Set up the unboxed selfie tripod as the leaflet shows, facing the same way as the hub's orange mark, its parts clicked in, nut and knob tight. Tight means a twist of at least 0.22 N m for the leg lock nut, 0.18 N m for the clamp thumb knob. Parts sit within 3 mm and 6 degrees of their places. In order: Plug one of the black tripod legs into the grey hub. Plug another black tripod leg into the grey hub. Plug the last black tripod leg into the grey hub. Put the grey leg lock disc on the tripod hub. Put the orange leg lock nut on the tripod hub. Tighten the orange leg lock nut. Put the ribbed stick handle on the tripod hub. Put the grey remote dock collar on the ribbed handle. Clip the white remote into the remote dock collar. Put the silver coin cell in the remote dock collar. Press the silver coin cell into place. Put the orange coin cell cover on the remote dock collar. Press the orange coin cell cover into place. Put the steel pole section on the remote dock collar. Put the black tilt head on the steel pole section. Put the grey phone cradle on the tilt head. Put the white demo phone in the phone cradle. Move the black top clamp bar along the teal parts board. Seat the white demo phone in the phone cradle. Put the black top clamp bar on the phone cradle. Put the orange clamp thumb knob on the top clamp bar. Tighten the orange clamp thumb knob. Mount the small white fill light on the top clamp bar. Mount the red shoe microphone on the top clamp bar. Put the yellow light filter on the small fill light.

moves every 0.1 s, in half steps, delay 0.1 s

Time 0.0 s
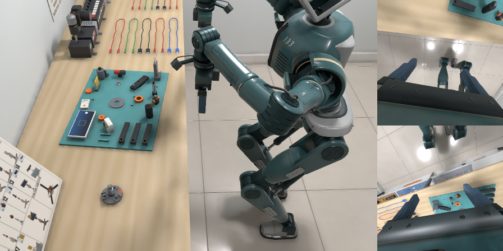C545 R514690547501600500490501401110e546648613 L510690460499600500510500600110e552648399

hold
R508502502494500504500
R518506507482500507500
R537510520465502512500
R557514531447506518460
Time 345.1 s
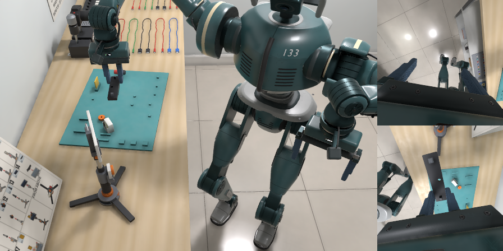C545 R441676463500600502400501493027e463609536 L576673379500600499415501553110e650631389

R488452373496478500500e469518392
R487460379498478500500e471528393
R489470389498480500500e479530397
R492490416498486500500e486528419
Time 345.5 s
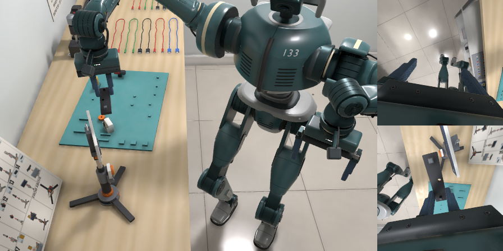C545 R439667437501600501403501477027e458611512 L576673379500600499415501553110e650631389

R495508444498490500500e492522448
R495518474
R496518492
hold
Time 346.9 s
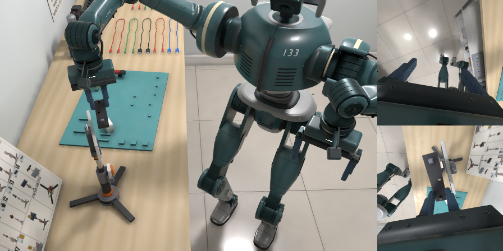C545 R438667427501600500404501471027e456615500 L576673379500600499415500553110e650631389

R510530543500530500500
R513566561500540500500
R517590573500546500500
R519600575502550498500
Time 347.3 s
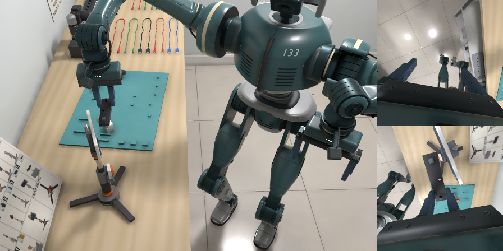C545 R441676437500600500400500495027e455615509 L576673379500600499415500553110e650631389

R521606577502552498500e481538571
R518606579500552498500
R518606579500552500500
R520606579502554500500
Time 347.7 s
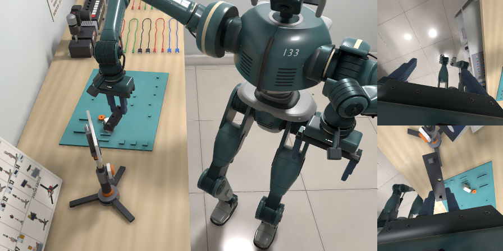C545 R444699454501600500405501532027e451623524 L576673379500600499415500553110e650631389

R520604579502554500500
R518606581500554500500e495568568
R518606579500552500500
R521604577502550498500
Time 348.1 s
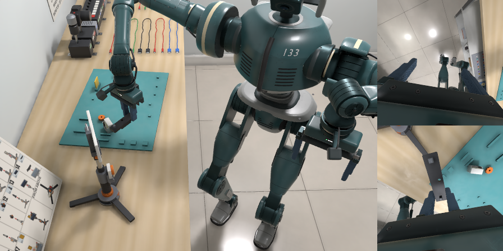C545 R448721471501600500425500566027e449635538 L576673379500600499415500553110e650631389

R519602573502548500500e508540540
R517596567502544500500e505514516
R514584553502534500500
R508568534500522500500
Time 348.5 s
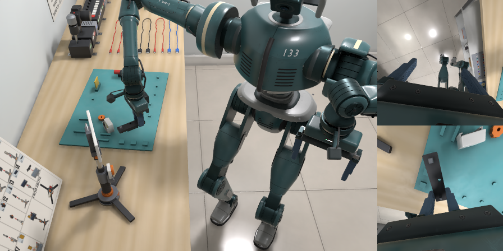C545 R452745487501600501454500589027e450646547 L576673379500600499415500553110e650631389

R503546516500512500500
R500526506
R500510500
R500504500
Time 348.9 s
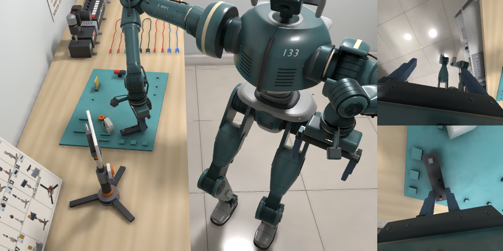C545 R452751489501600501459500591027e450651549 L576673379500600499415500553110e650631389

hold
hold
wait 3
R500502500
R500506500
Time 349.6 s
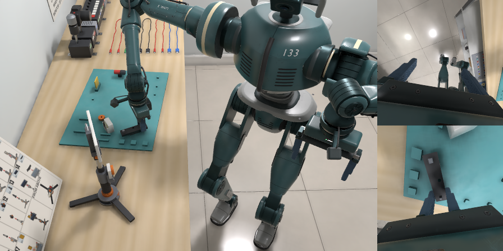C545 R452752489501600501458500591027e450652549 L576673379500600499415500553110e650631389

R500510500
R500510500
R500510500
R500510500
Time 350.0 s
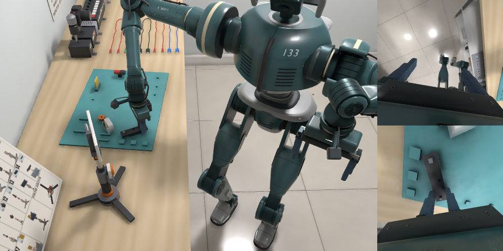C545 R452754489501600501458500591027e450655549 L576673379500600499415500553110e650631389

R502510500
R500500500
hold
hold
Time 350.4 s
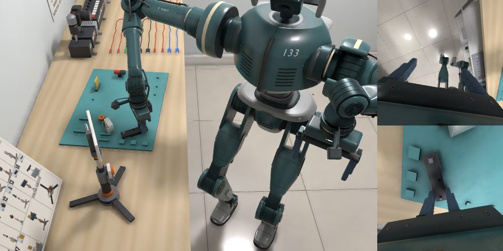C545 R453754489501600501458500591027e450657550 L576673379500600499415500553110e650631389

hold
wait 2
R500500500500500500515
hold
hold
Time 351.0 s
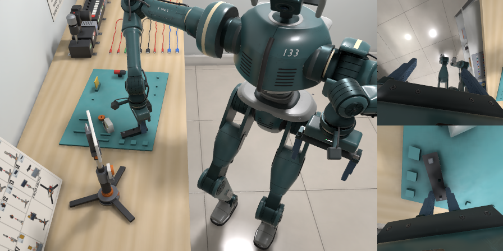C545 R452754489501600501458500591032e450657550 L576673379500600499415500553110e650631389

hold
hold
R500494500
R500484500
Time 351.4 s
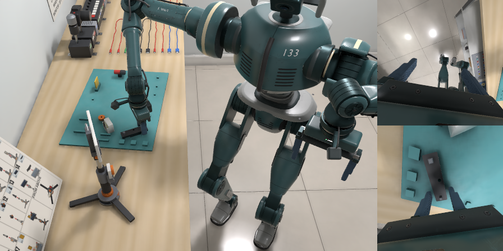C545 R452754489501600501458500591042e450657550 L576673379500600499415500553110e650631389

R500462496500498500500
R496438490500494500500
R491414480500486500500
R487396467500478500500
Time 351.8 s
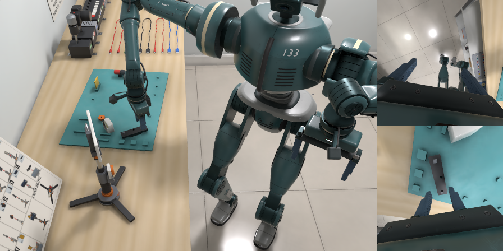C545 R452744487501600501456500590042e450646547 L576673379500600499415501553110e650631389

R484382457500470500500
R482376451500466500486
R478374445500464500500e509462488
R479376443500462500500e505460476
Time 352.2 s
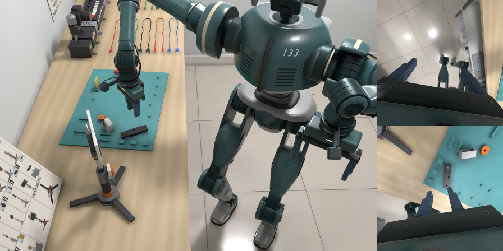C545 R449719478500600501437500578032e453634546 L576673379500600499415501553110e650631389

R477380439500460500500e504456464
R475382435500456500500e504450452
R473386429500452500500
R469388423500448500500
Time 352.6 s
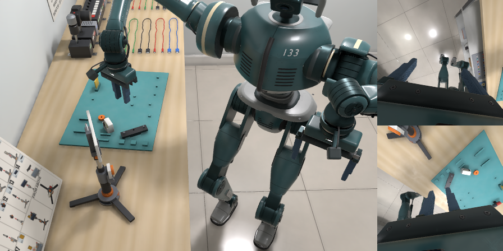C545 R444693464500600501416500554028e454624539 L576673379500600499415501553110e650631389

R468400414500444500500
R464410406498438500500
R462434400498432500500
R461456396498428500500
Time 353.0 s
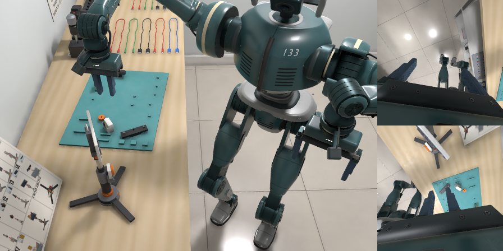C545 R436671443501600500400501507028e456613515 L576673379500600499415501553110e650631389

R464484404500436502500e493524398
R470508421500448502500e490536417
R478522449498464502500
R487520475498482502500
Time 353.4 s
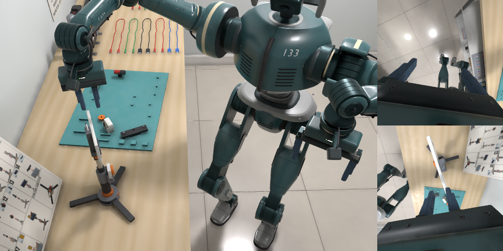C545 R431670426501600501405501470028e455617499 L576673379500600499415501553110e650631389

R494514494500494502500
hold
R498502500
hold
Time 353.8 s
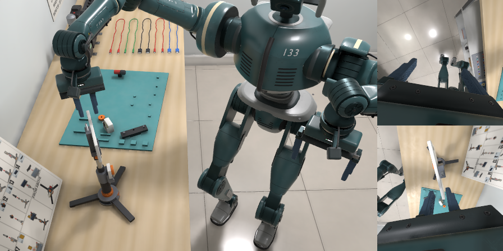C545 R430672424500600501406500465028e455619495 L576673379500600499415501553110e650631389

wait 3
R500506500
R498514500
R498522500
R498528498
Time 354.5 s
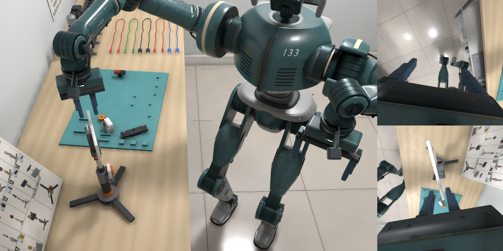C545 R430673424500600500406500466028e455619495 L576673379500600499415500553110e650631389

R498528498498500500500
R498522500
R500516502
R500510500
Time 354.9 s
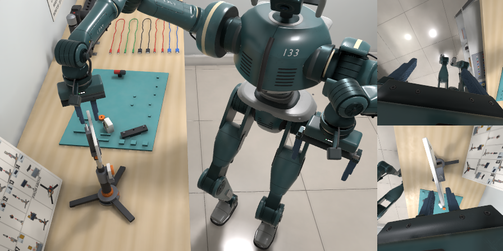C545 R430679424500600500406500466028e454621496 L576673379500600499415500553110e650631389

hold
hold
R500500500500500500472
hold
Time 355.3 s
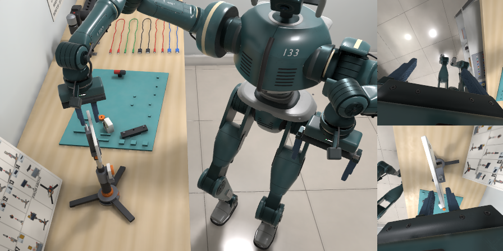C545 R430680424500600500406500466028e453621496 L576673379500600499415500553110e650631389

hold
hold
hold
hold
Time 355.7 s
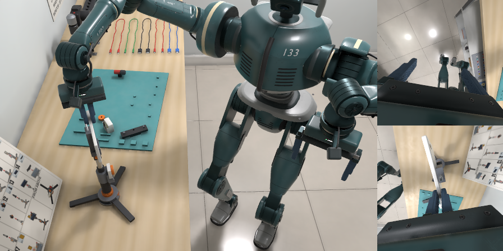C545 R430680424500600500406500466008e453621496 L576673379500600499415500553110e650631389

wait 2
R500498500
R500494500
R502494498
R502496494
R502498492
